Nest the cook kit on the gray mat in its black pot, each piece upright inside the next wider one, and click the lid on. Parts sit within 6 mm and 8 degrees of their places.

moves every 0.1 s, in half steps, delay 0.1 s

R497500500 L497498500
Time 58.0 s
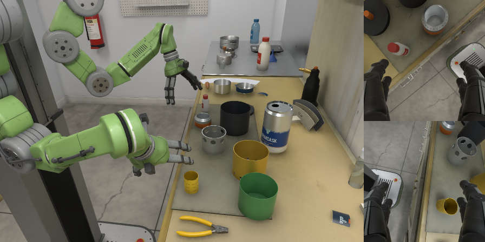C531 R481612387519577561597476499126t518426647i518574647m482574647r482426647e403590376 L497613496528594483422512438126t518574647i518426647m482426647r482574647e418585472

B499503500
B496512500
R499498501 B492525500
L497502509 B488536500
B485545500
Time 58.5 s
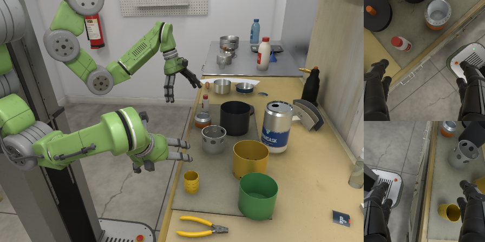C531 R480613392519576562597476499126t518426647i518574647m482574647r482426647e402590382 L496612501528595484422513438126t518574647i518426647m482426647r482574647e417585477

B483552500
B482556500
B482557500
B482555500
L500498497 B484549500
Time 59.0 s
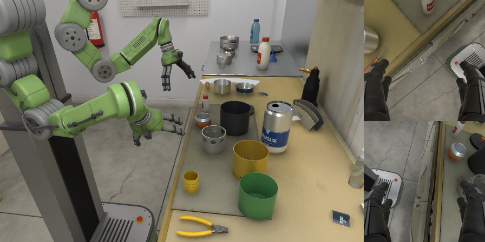C531 R475612425519577561597476500126t518426647i518574647m482574647r482426647e397590411 L491613534528594483422512438126t518574647i518426647m482426647r482574647e413585507

B486542500
B489533500
B493521500
B497509500
hold
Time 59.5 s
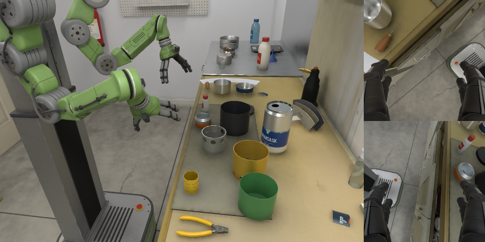C531 R472612445519577561597476500126t518426647i518574647m482574647r482426647e394590433 L488613554529594482422512438126t518574647i518426647m482426647r482574647e409585528

hold
hold
hold
hold
hold
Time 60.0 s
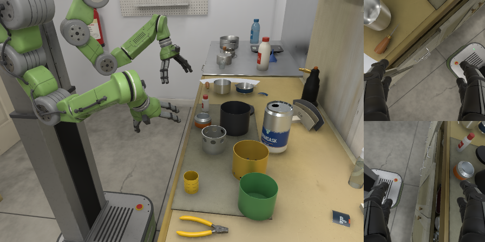C531 R472612443519576562597476499126t518426647i518574647m482574647r482426647e394590433 L488612552528594483422512438126t518574647i518426647m482426647r482574647e409585529

hold
hold
hold
R510498490494490489500t500505500i500495500m500495500r500505500
R522496482487478476500t500510500
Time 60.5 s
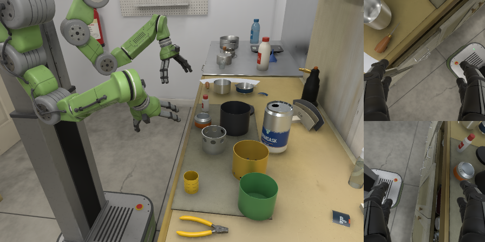C531 R473612443519577561597475501126t518426647i518574647m482574647r482426647e394590433 L488612552528594483422512438126t518574647i518426647m482426647r482574647e409585529

R529494478481466468500t500505500
R532494475476458461500t500503500i500496500m500496500r500504500
R530494474473456458500t500501500i500496500m500496500r500504500
R528496474472456460500i500496500m500496500r500504500
R526496475469454460500t500500501
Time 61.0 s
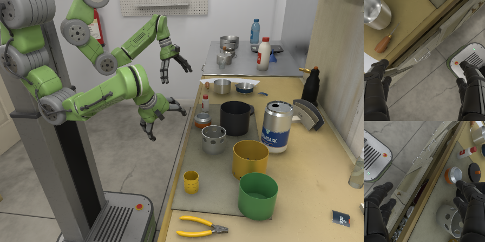C531 R481611436525581553576449540115t518435647i518565647m482565647r482435647e399589431 L488613553528594483422512438126t518574647i518426647m482426647r482574647e409585529

R525498474468452461500t500509502i500484503m500484503r500516503
R523498475468452464500t500501500i500498500m500498500r500502500
R525498477467452465500t500509501i500486502m500486502r500514502
R525496477465452467500t500496498i500508498m500508498r500492498
R523496475465452467500
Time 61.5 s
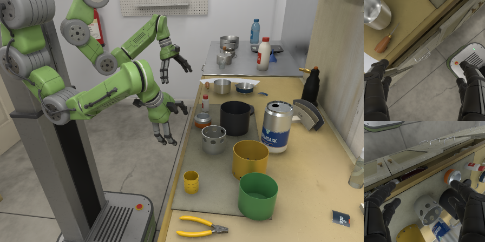C531 R489611429533585541528449582098t518441648i518555649m482555649r482445649e403588430 L488613553528594483422512438126t518574647i518426647m482426647r482574647e409585529

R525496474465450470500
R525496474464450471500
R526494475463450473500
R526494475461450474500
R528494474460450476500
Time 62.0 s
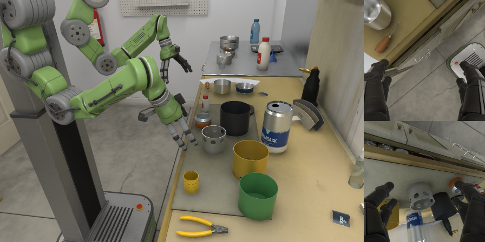C531 R497610422539587529474480594112t518436646i518564647m482564647r482436647e406587428 L488613553528594483422512438126t518574647i518426647m482426647r482574647e409585529

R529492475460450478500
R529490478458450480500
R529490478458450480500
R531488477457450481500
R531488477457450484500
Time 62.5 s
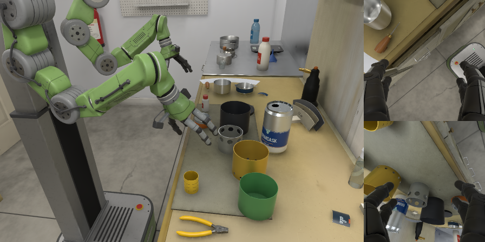C531 R506608415546587516432522570112t518436646i518564647m482564647r482436647e411586427 L488613553528594483422512438126t518574647i518426647m482426647r482574647e409585529

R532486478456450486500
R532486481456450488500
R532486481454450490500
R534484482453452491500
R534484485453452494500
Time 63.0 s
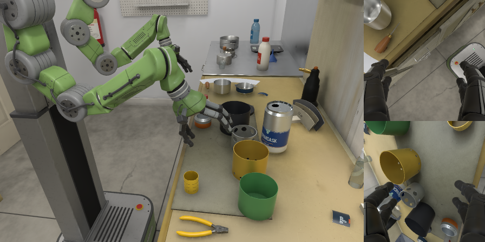C531 R516605409551586503415550515112t518436646i518564647m482564647r482436647e416584426 L488613553528594483422512438126t518574647i518426647m482426647r482574647e409585529

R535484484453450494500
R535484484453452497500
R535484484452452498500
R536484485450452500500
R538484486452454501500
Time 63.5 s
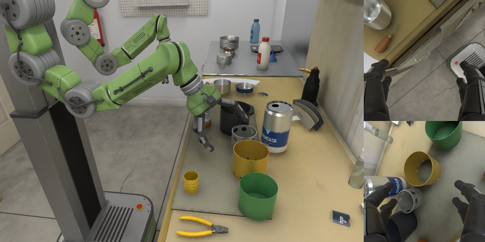C531 R526601404555583489424545454112t518436646i518564647m482564647r482436647e423582426 L488613553528594483422512438126t518574647i518426647m482426647r482574647e409585529

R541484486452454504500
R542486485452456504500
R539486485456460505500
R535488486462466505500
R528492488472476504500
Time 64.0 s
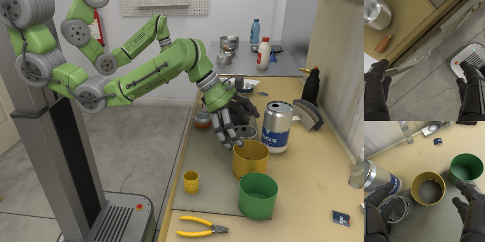C531 R538597400558578478451512414112t518436646i518564647m482564647r482436647e431578426 L488613553528594483422512438126t518574647i518426647m482426647r482574647e409585529

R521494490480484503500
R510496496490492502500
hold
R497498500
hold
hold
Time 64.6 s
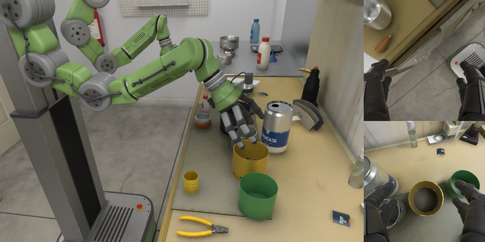C531 R542596398559577474460500408112t518436646i518564647m482564647r482436647e435576426 L488613553528594483422512438126t518574647i518426647m482426647r482574647e409585529

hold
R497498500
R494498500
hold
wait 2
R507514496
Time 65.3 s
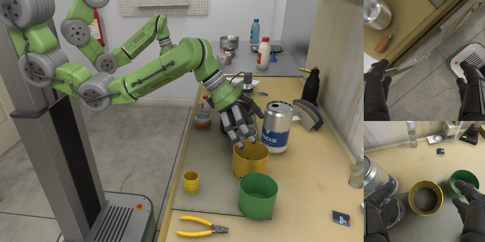C531 R542596398559577474460500409112t518436646i518564647m482564647r482436647e434576426 L488613553528594483422512438126t518574647i518426647m482426647r482574647e409585529

R512532490500498500500
R514542488
R511542491
R506536494
R500524497t500506500i500498500m500498500r500502500
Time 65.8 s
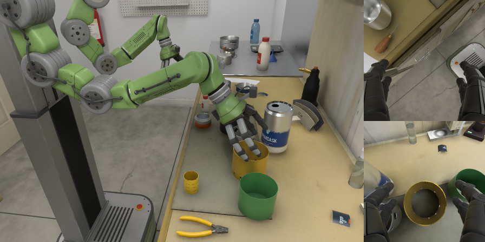C531 R545606396559577475460500408112t518436646i518564647m482564647r482436647e435578425 L488613552528594483422512438126t518574647i518426647m482426647r482574647e409585529

R499516499t500508500i500492500m500492500r500508500
R497514500i500489500m500489500r500511500
R497508500t500502500i500496500m500496500r500504500
Ri500496500m500496500r500504500
Ri500498500m500501500r500499500
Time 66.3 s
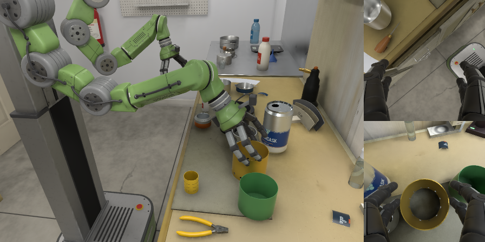C531 R545610395559577475460500408097t518443647i518556647m482556647r482444647e435579425 L488613553528594483422512438126t518574647i518426647m482426647r482574647e409585529

Rt500502500
Rt500504500
Ri500495500m500493500r500507500
Rt500506501i500489501m500487501r500513501
R499496499t500501500i500500499m500500499r500500499
R499482501t500501500i500498500m500496500r500504500
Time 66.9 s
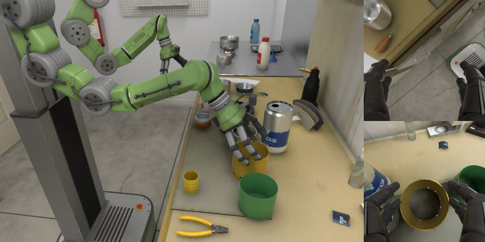C531 R545610395559577475460500408083t518448647i518548647m482555647r482445647e435579425 L488613553528594483422512438126t518574647i518426647m482426647r482574647e409585529

R497462503500498500500t500498500i500506500m500498500r500502500
R492440514500492500500t500499500
R485426530500488500500i500503500m500497501r500503501
R479426551500486500500m500496501r500504501
R472436570501482501500
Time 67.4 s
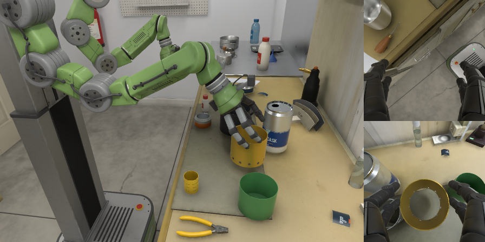C531 R544596400561576478466500406089t518447647i518553647m482555646r482445646e435577426 L488613552528594483422512438126t518574647i518426647m482426647r482574647e409585529

R467448581501480501500m500495500r500505500
R465460589500478500500
R463470591500478500500m500495500r500505500
R461478593501480501500m500494500r500506500
R463482594501480501500
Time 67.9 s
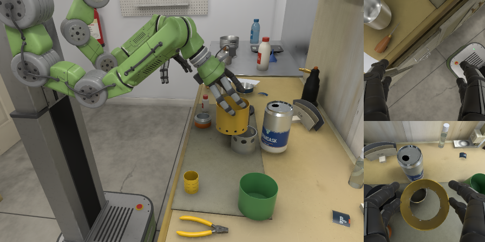C531 R535584423564576490485500401089t518447647i518553647m482555646r482445646e429576431 L488613553528594483422512438126t518574647i518426647m482426647r482574647e409585529

R461486593501480501500
R465488583501484501500m500494501r500507501
R471490571501488501500m500493501
R479490551
R485492533501496501500r500508501
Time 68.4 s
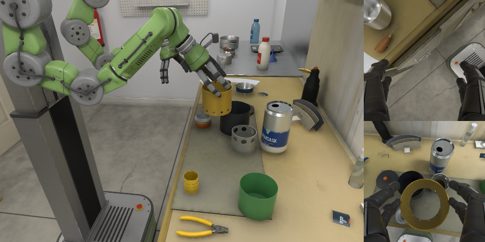C531 R526581446564577499499500400089t518447647i518553647m482555646r482445646e423576436 L488613553528594483422512438126t518574647i518426647m482426647r482574647e409585529

R492496514m500492501
R496500504
hold
Rm500491501r500509501
R500498500
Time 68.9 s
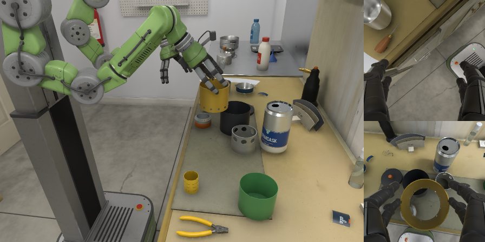C531 R525580449564577500500501400089t518447647i518553647m482555647r482445647e423576438 L488613553528594483422512438126t518574647i518426647m482426647r482574647e409585529

R516498507m500491500r500509500
R536498515m500490500
R550500520r500510500
R556502523
R556504523500500497500
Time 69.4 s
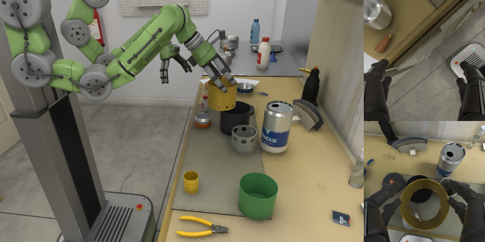C531 R534581453563577500500501400089t518447647i518553647m482554646r482445646e429574439 L488613553528594483422512438126t518574647i518426647m482426647r482574647e409585529

R551508521m500490501
R539514517r500511501
R523520511m500489501
R510522504
R501520499r500512501
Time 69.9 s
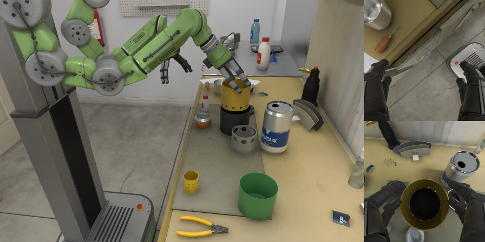C531 R545585457564577500500500400090t518447647i518553647m482554647r482446646e438571442 L488613553528594483422512438126t518574647i518426647m482426647r482574647e409585529

R497524497
R497528497m500488500r500512500
R499536499r500512500
R497542500r500513500
R497546500
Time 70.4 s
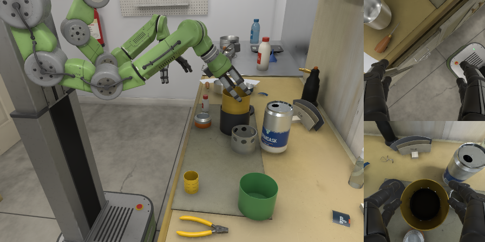C531 R546593457564577500500500400090t518447647i518553647m482554646r482446646e436574442 L488613553528594483422512438126t518574647i518426647m482426647r482574647e409585529

R496544499m500487501
R497536497
R499526499t500497500i500504500m500490501r500510501
R497514500t500491500i500509500m500496502r500503502
Rt500490500i500510500m500500503r500500503
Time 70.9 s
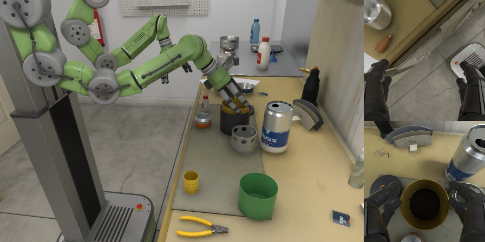C531 R546604457564577500500500400093t518446647i518554647m482555646r482446646e433578441 L488613553528594483422512438126t518574647i518426647m482426647r482574647e409585529

Rm500501502r500499502
R497498497m500502501r500498501
Rm500503500r500497500
Rm500506499r500494499
Rm500506498r500494498
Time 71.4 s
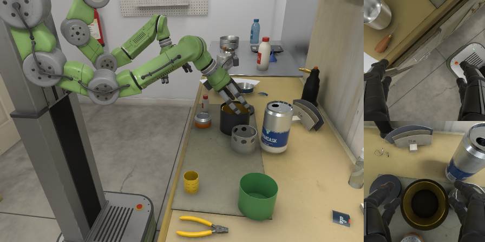C531 R545604457564577500500500400110t518437647i518563647m482558649r482442649e433579441 L488613553528594483422512438126t518574647i518426647m482426647r482574647e409585529

Rr500495498
hold
hold
R497494500t500508500i500495500m500496500r500505500
R497488500t500513500i500490500m500490500r500511500
R496482499t500512500i500489500m500488500r500512500
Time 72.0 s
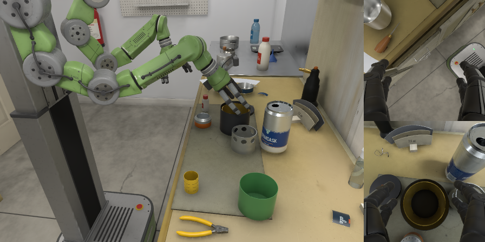C531 R545603457564577500500500400108t518438647i518562647m482562647r482438647e433579441 L488613553528594483422512438126t518574647i518426647m482426647r482574647e409585529

R493480499501500501500i500489500m500489500r500512500
R487480502503500503500t500503500i500489500m500489500r500512500
R482482505503500503500t500503500i500489500m500488500r500512500
R476484508503500503500t500505500i500489500m500488500r500512500
R472488509504502504500t500507500i500488500m500488500r500512500
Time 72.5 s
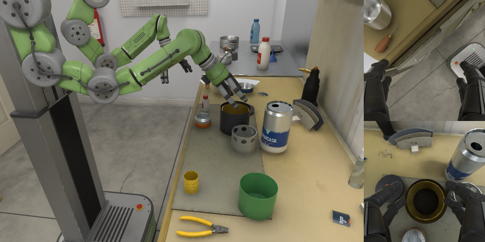C531 R543599458563577501500502400078t518451647i518545647m482545647r482456647e433577441 L488613553528594483422512438126t518574647i518426647m482426647r482574647e409585529

R466490509506502506500t500508500i500488500m500488500r500512500
R463496509507502507500t500508500i500488500m500488500r500512500
R462498511507502507500t500510500i500494500m500495500r500505500
R462502511506502508500t500512500i500494500m500495500r500505500
R462504511506500508500t500512500i500496500m500496500
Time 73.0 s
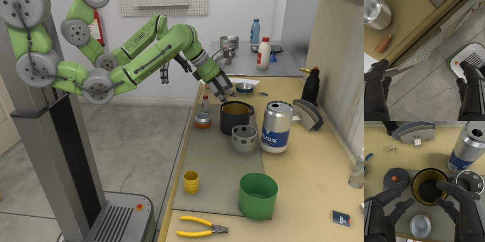C531 R534597461560580505498507400051t518463647i518529647m482529647r482472647e429578441 L488613553528594483422512438126t518574647i518426647m482426647r482574647e409585529

R465508511507500507500t500502499i500493499m500493499r500507499
R466512509507502507500t500502500i500498500m500498500r500501500
R466514509506502506500t500503499i500497499m500497499r500502499
R470512508506502506500t500508499i500493498m500494498r500506498
R473514508506502506500t500503500i500501500m500501500r500499500
